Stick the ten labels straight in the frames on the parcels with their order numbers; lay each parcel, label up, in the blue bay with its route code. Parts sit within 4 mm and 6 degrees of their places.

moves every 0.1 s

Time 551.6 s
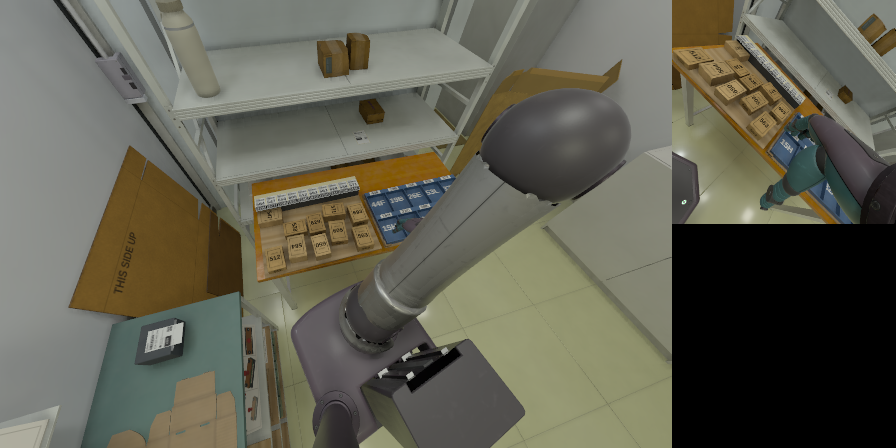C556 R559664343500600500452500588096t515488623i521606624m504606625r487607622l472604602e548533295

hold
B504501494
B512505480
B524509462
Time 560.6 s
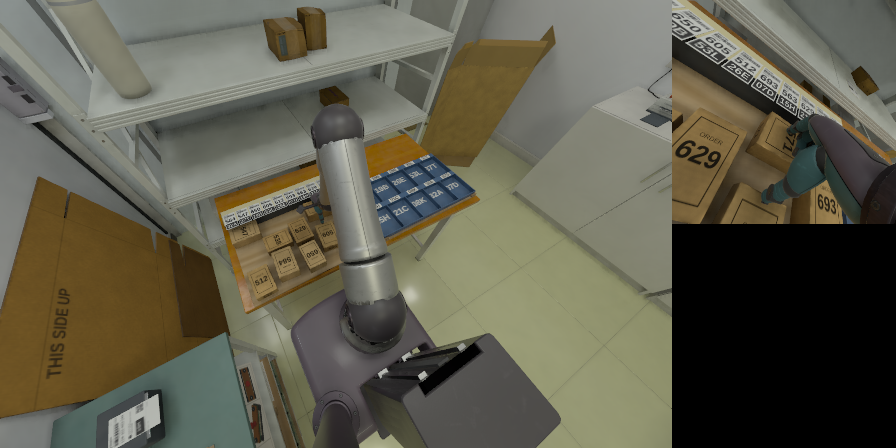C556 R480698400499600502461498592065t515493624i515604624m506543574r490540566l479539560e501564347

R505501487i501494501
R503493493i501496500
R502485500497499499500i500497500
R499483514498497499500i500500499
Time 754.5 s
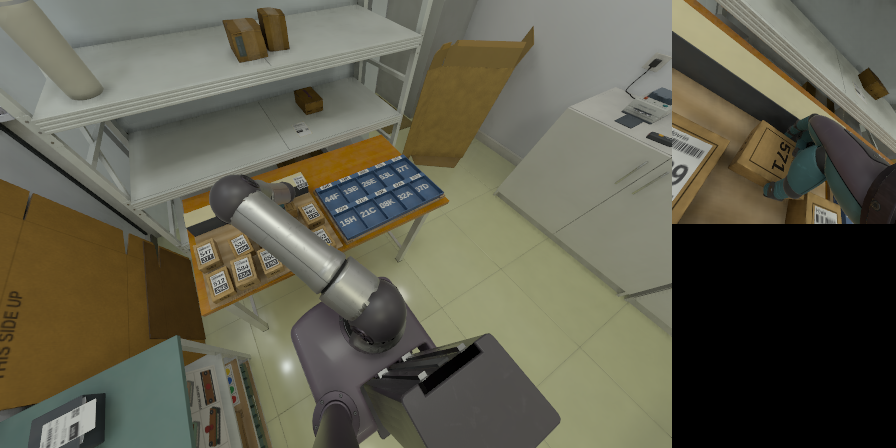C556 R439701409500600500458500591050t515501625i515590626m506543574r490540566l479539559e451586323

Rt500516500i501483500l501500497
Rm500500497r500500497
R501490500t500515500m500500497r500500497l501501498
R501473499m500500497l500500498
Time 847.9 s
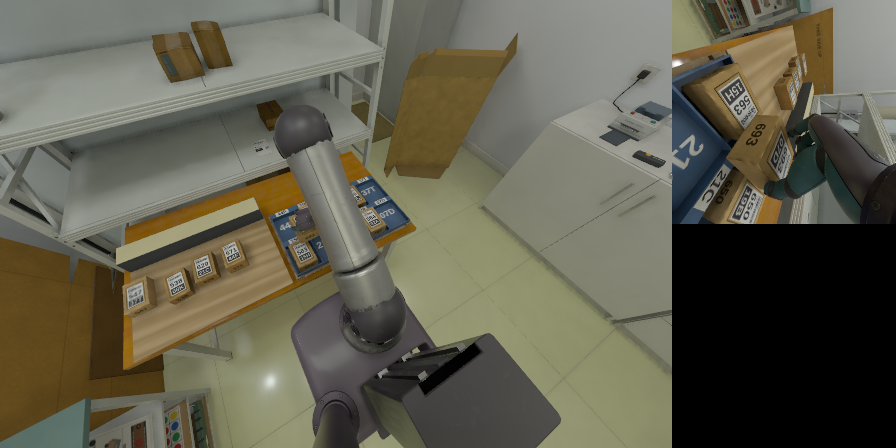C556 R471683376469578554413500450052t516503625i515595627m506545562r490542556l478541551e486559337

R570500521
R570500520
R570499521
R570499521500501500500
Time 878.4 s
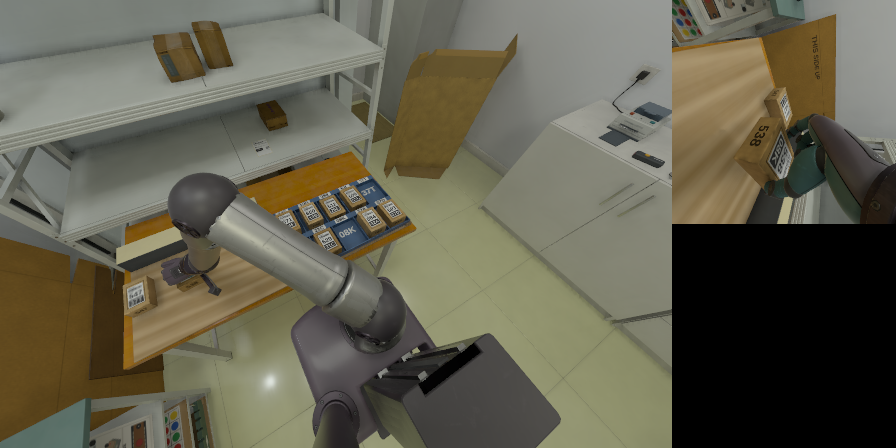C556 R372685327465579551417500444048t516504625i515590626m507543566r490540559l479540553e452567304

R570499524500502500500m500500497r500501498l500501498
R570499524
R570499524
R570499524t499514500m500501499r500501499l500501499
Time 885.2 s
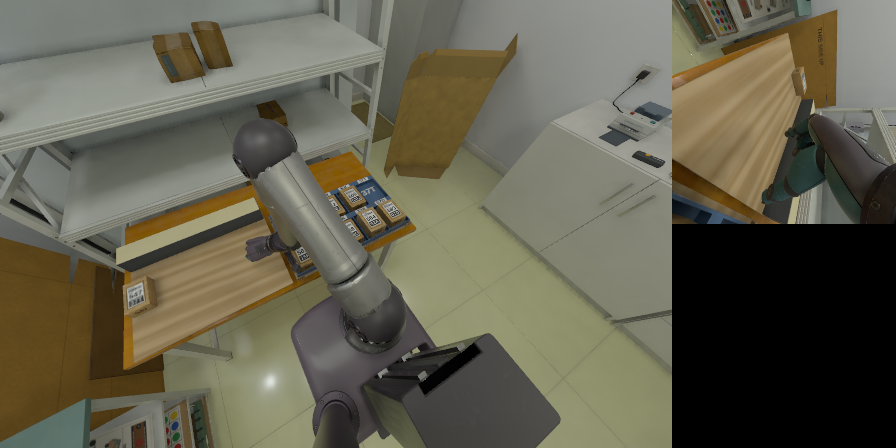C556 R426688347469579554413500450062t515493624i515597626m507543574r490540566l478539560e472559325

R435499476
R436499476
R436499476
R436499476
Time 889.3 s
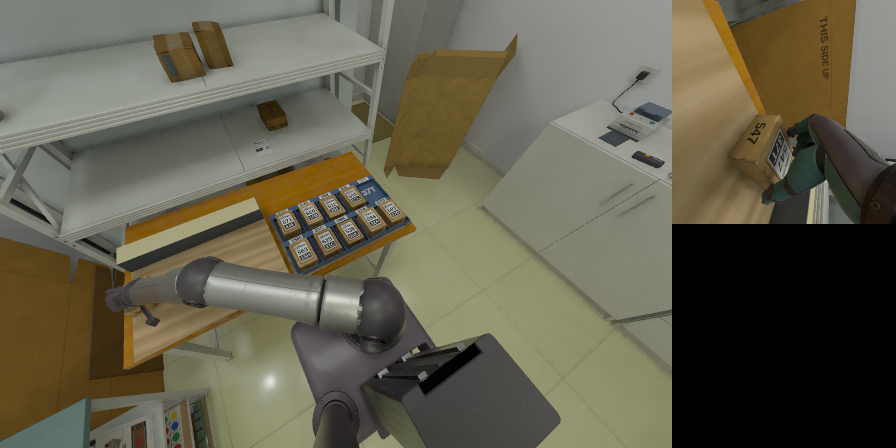C556 R321703310468579553414500449062t515493624i515598626m507543574r490540566l478539560e434612291

Ri500504499
Ri500504499
Rt500505500i500498500
hold
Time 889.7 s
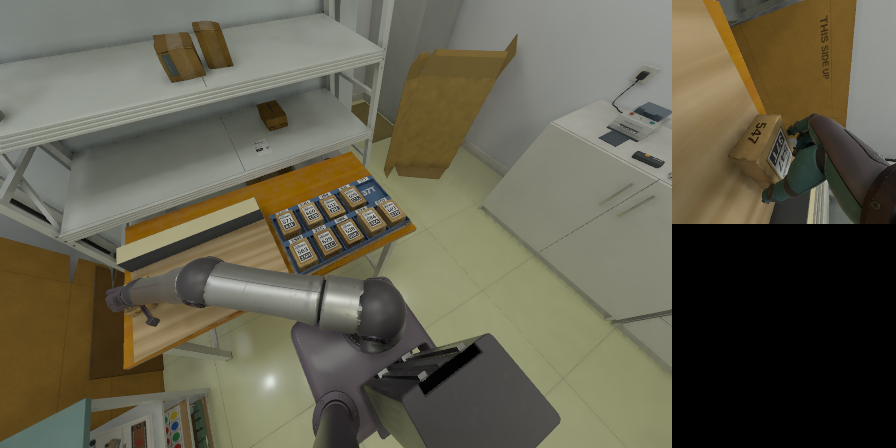C556 R321703310468579553414500449060t515496625i515599626m507543574r490540566l478539560e434611291

Rt500505500i500496500
Rt500504500i500496500
Rt500505500i500496500
Ri500496500
Rt500504500i500501500
Rt500505501i500495501l501500499
Rt500511500i500488501m500500497r500500497l501500498
Rt501515500i501482501l501500497
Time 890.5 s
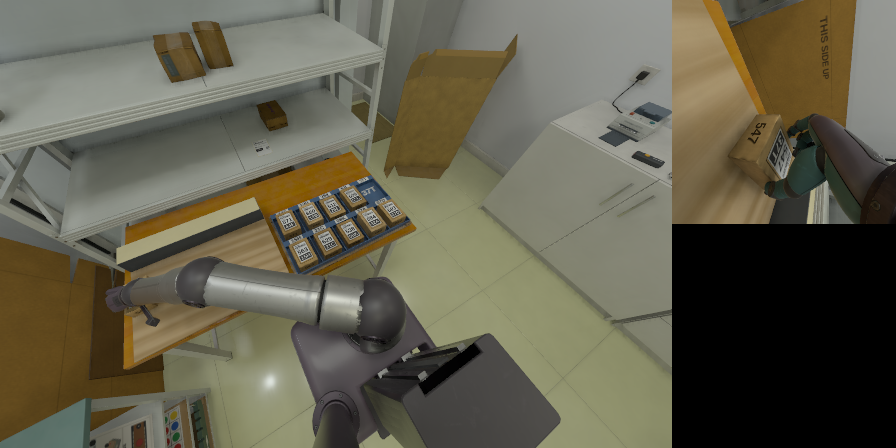C556 R321703310468579553414500449050t515503625i515593626m507543572r490540565l479539559e434611291

R501486500t501515500m500500497r500500497
R501463500t501517500i501483501m500500497r500500497l501501497
R508447504t500517500m500500497r500500497
R523446512m500500497r500500497l501500498
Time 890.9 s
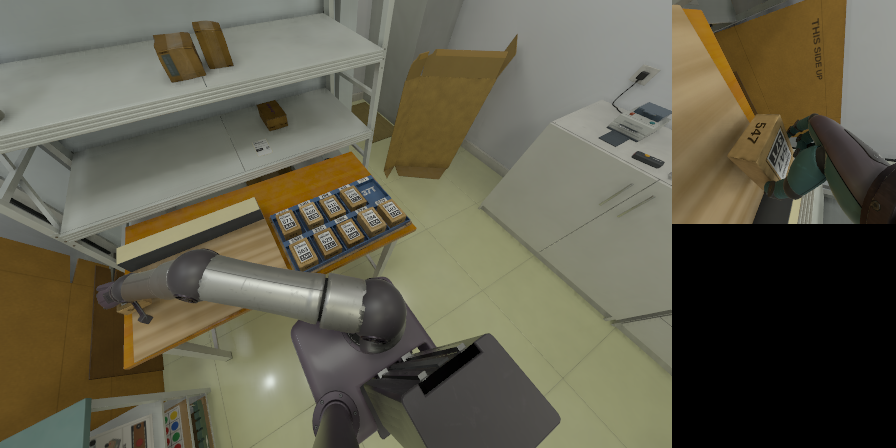C556 R322692310468578553414500449050t516503625i515593626m507543568r490540561l479540555e435603291

R540461521m500500497r500501497l500500498
R553477529
R560490533m500500497r500501497l500500498
R563497536
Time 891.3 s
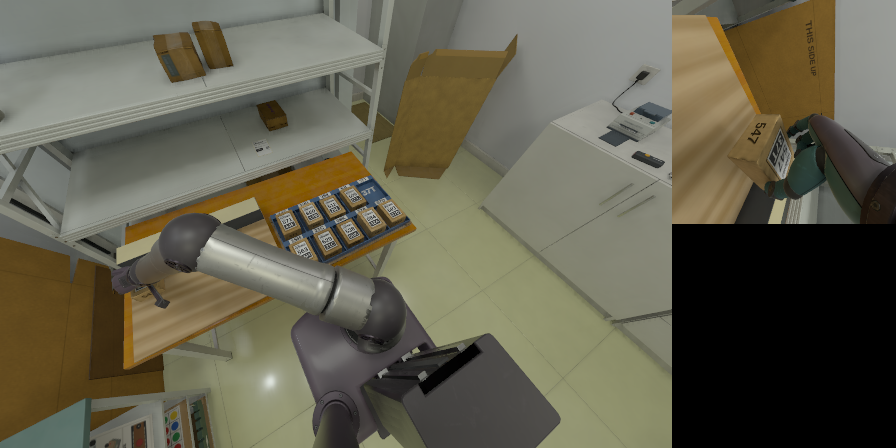C556 R339684320468578553414500449050t515503625i515593626m507543565r490541558l479539553e441583298

R565499536m500501498r500501498l500501498
R565500536
R565500536
R565500536m500501499r500501499l500501499
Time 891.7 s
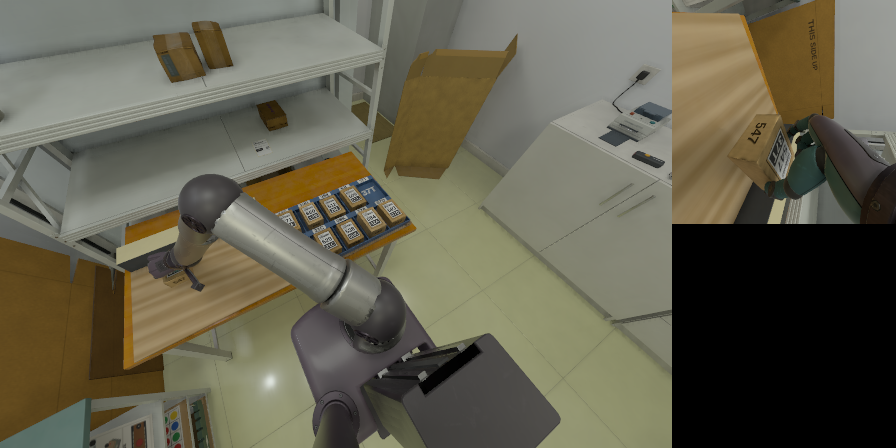C556 R357684331468578553414500449050t515503625i515593626m507544564r490541557l478540551e451572309

R565500536499501500500
R565499536
R564499536
R564499537
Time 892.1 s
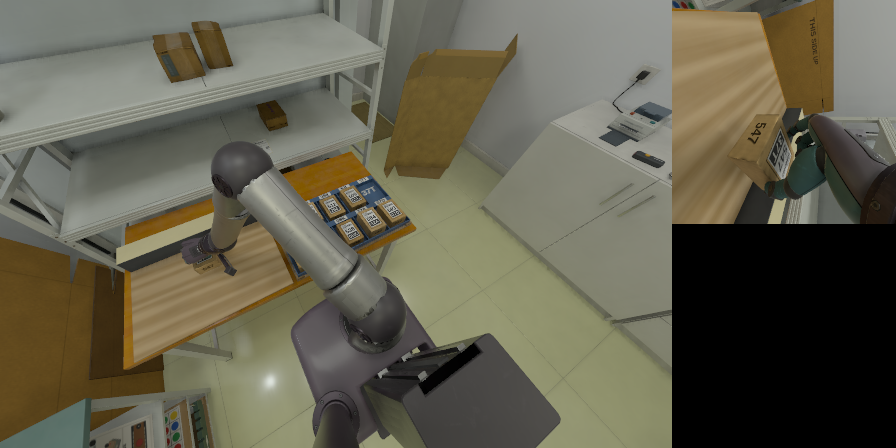C556 R381684345468579553414499449051t515503625i515593626m507545563r490542556l478541551e462566322

R564499536e543491536
R565499537e545492534
R565499536e547493532
R565499536500501499500e547495530
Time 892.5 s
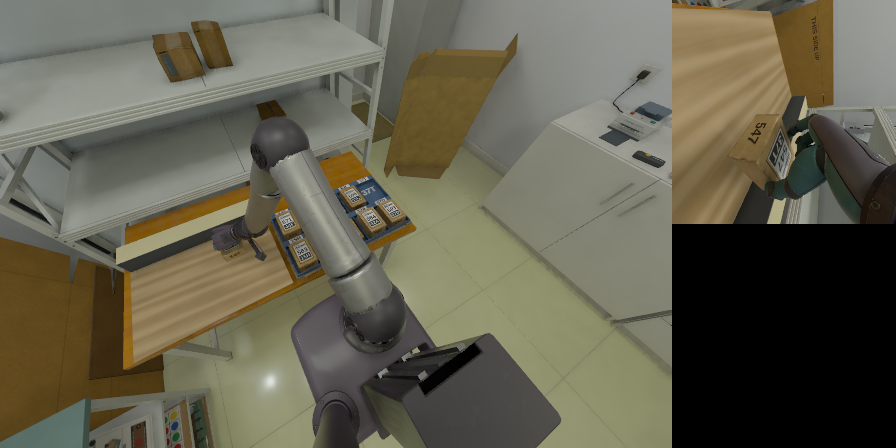C556 R400684356468579553414499449051t515503625i515593626m507545563r490542556l478541551e477562333

R564499536e548496527
R564500536
R564500536
R564500536
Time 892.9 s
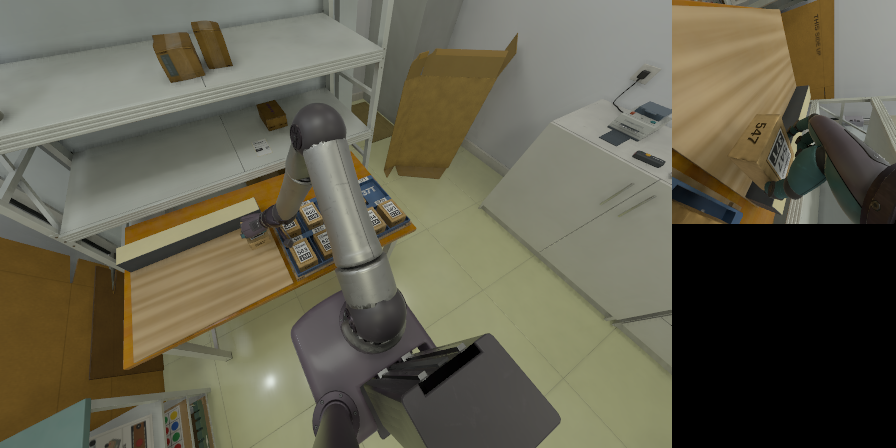C556 R423684369469579553413500450051t515503625i515593626m507545563r490542556l478541551e493561341

R564499536
R565499536
R565499536
R564499536
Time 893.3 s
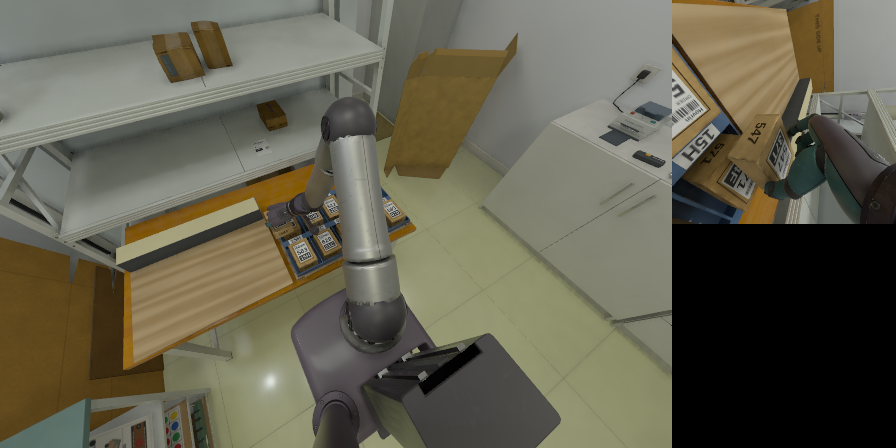C556 R444684382469579553413500450051t515503625i515593626m507545563r490542556l478541551e506560345

R564500536500501500500
R564500536
R564500535
R564499535
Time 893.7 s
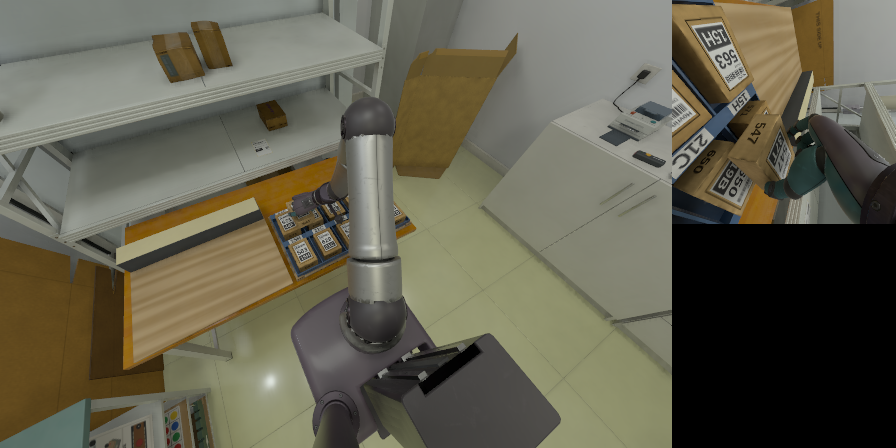C556 R465684394469579554413500451051t515503625i515593626m507545563r490542556l478541551e515561347

R564499535
R564499536
R564499536
R564499536e525518510
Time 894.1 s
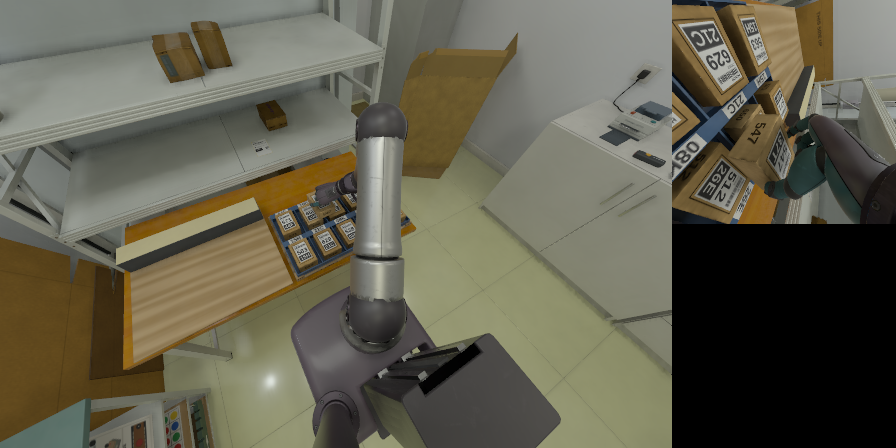C556 R487684407469579553413499451051t515503625i515593626m507545563r490542556l478541551e522565350

R563499535
R563499535
R563499535500501500500
R563499536
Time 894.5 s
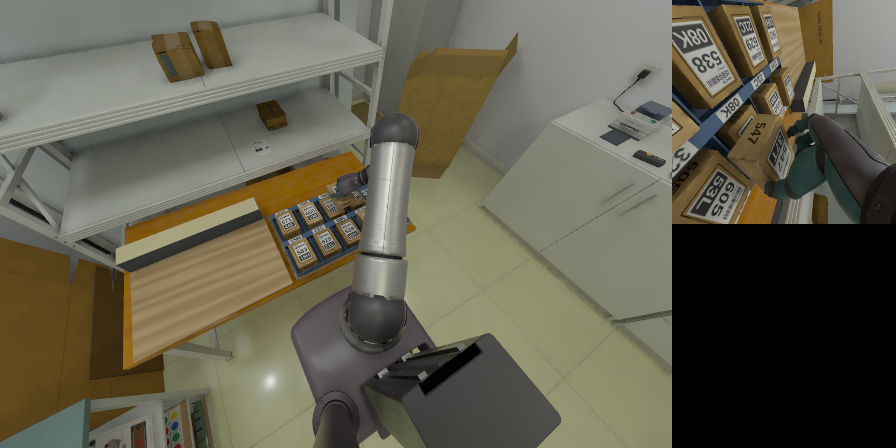C556 R508684419469579553413499451051t515503625i515593626m507545563r490542556l478541551e530572353

R564500536
R564499535
R563499535e531541509
R563499535e534548508
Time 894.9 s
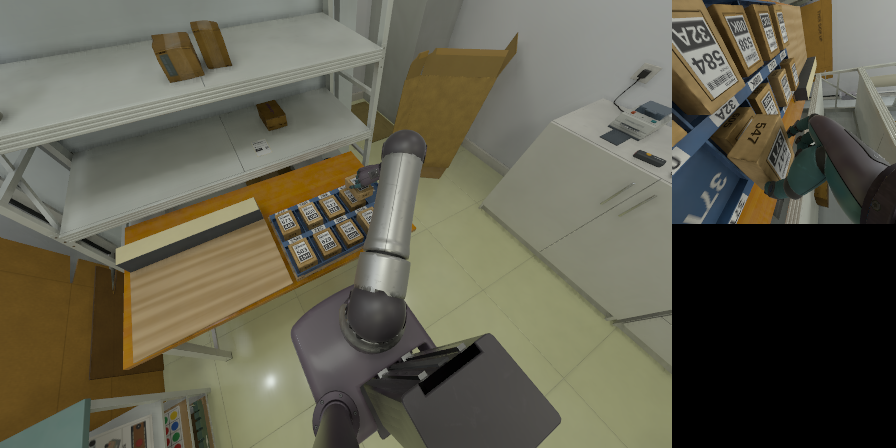C556 R529684431469579553413499451051t515503625i515593626m507545563r490542556l478541551e539584357

R556509531
R545527525
R529533515
R514524507
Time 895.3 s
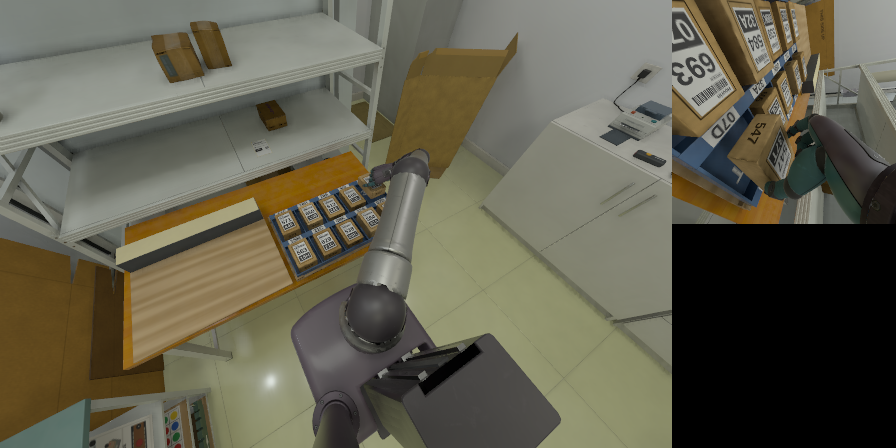C556 R543692439469579553413499451051t515503625i515593626m507545563r490542556l478541551e548605359

R505509503
R501501500
R500499499501501499500
hold
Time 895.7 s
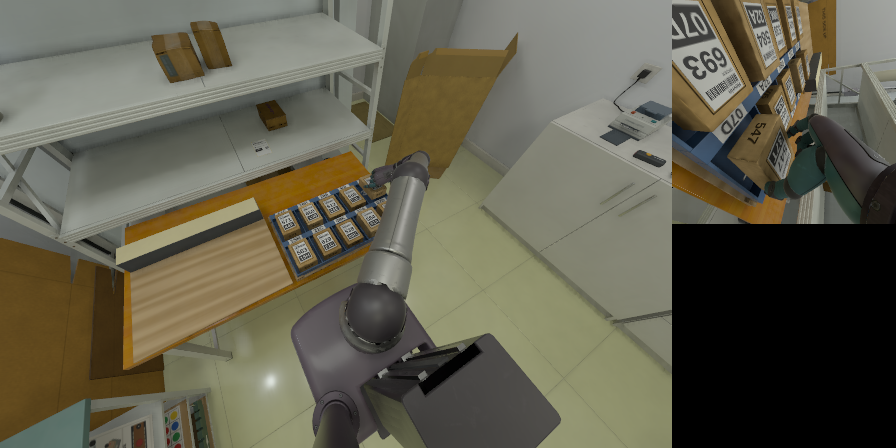C556 R544694440470579553413499451051t515503625i515593626m507545563r490542556l478541551e549609359

hold
R499499499
R499501499
R500511499501500501500
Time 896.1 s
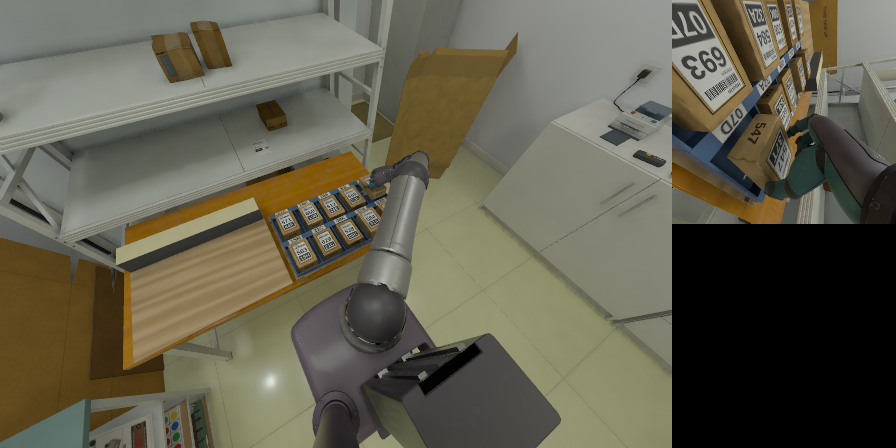C556 R544694440470579554412500452051t515503625i515593626m507545563r490542556l478541551e549608359

R501520499
R501523499
R500518499
hold
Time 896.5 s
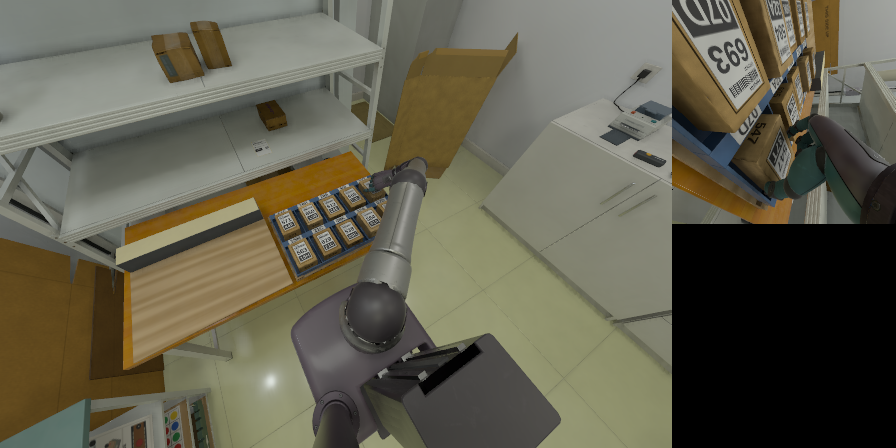C556 R544701440470578554412499452051t515503625i515593626m507545563r490542556l478541551e550615359

R500503499
hold
hold
hold
R499498498
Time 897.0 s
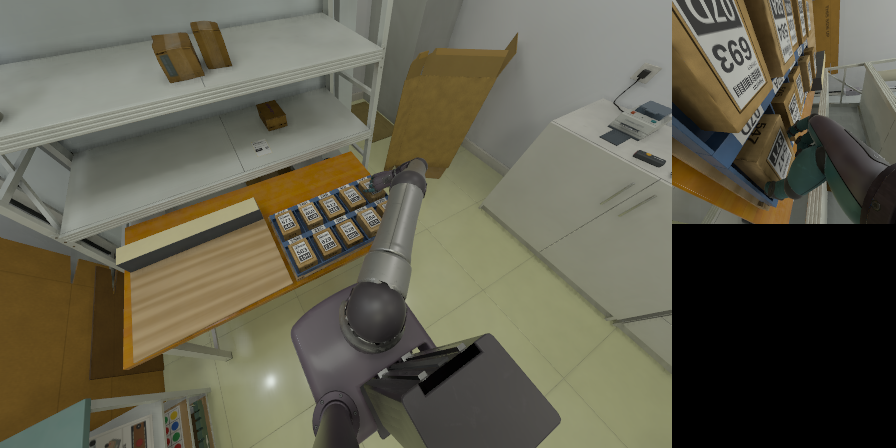C556 R544702440470578554412499452051t515503625i515593626m507545563r490542556l478541551e550616359

R498496498
hold
R497497498
R498500498
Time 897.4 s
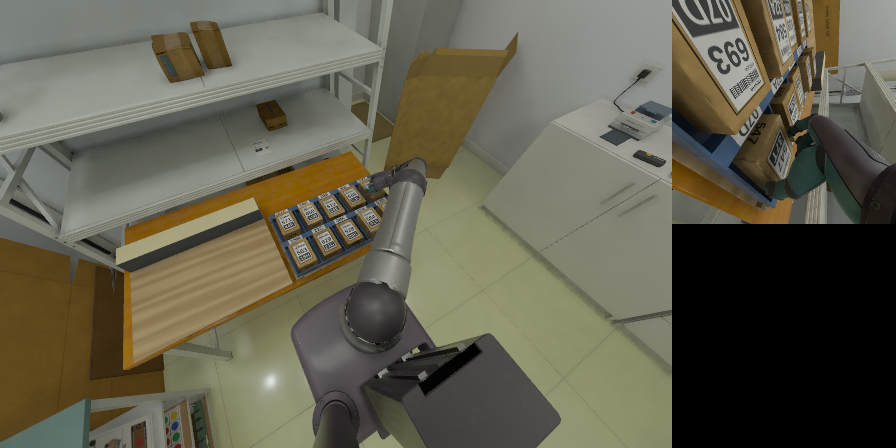C556 R544701440470578554412500452051t515503625i515593626m507545563r490542556l478541551e550615359

R498501498
hold
hold
R499500499499499499500t500513500i500488500r500501500
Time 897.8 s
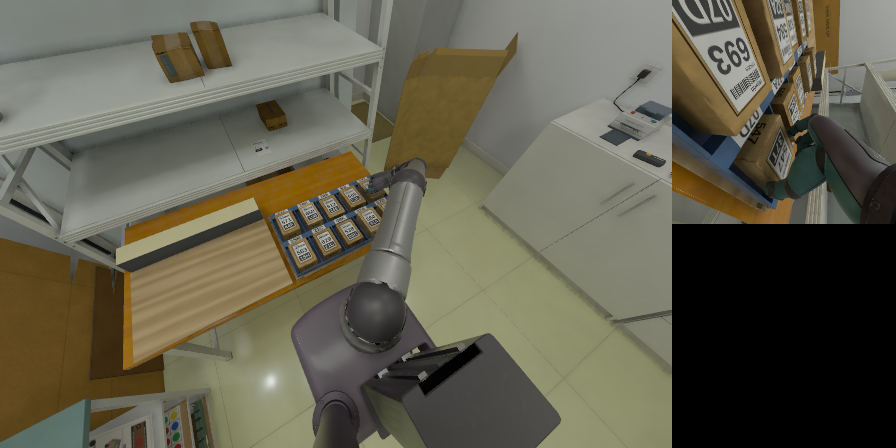C556 R543702440470578554412500452051t515503625i515593626m507545563r490542556l478541551e549615359

R499499499t500504500i500496500
R499498499t500499500i500501500r500499500
R500493499501500501500t500497500i500503501r500499500
R500476499t500495500i500505500
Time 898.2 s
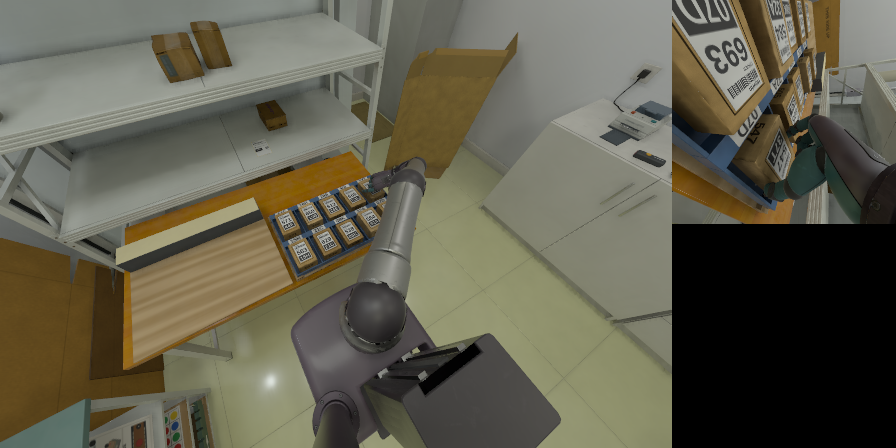C556 R543701440469579554413499451055t515500624i515596626m507545563r490542556l478541551e549615359

R500457498t500491500i500506499m500499505r500499504l500499501
R500440497t500493500i500503500m500499506l500498505e496447496
R499436492t500497500m500500506r500499507l500499504e495442493
R498443476m500500506l501499506e495433486
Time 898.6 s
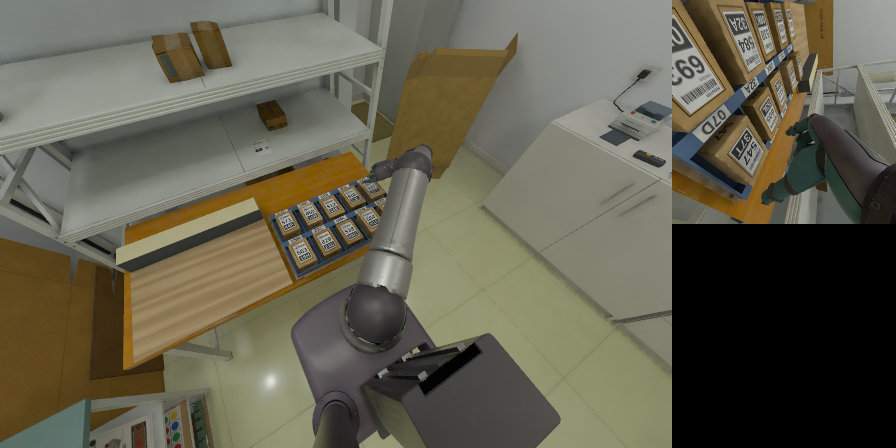C556 R543682439469578555413500452064t515493624i515599626m507544569r491540562l478540555e548600358

R496455457m500499505r500499503
R494466442r500500502l501500504
R493473438i500502499r500500502l500500502
R495483454m500500501
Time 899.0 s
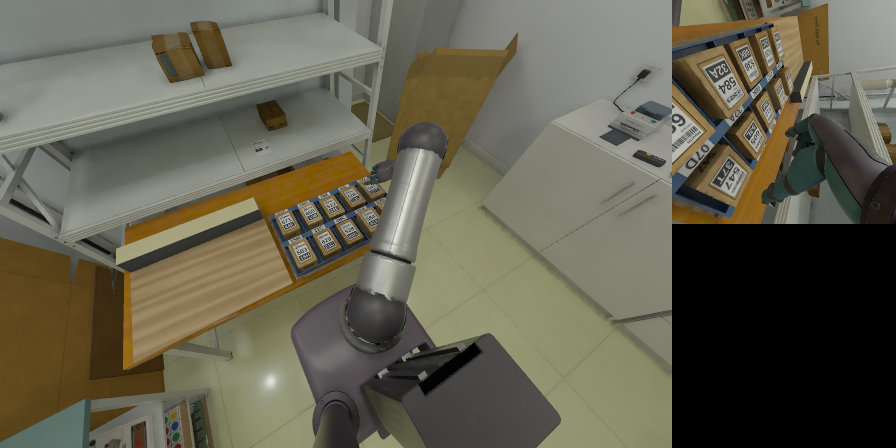C556 R542671422469578555412500452062t515493625i515597626m507543573r491540565l479539559e546576351

R497492474
Ri500504499r499500501
hold
hold
